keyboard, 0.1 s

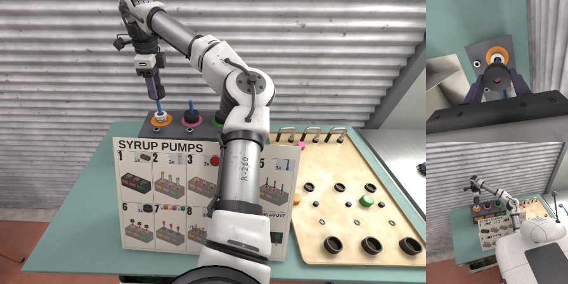R -182 317 571, 0 100 0, 3 0 100, 52. Base. Camera 567, 0 69 72, 100 0 0

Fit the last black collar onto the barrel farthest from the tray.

> a1 f13 x10
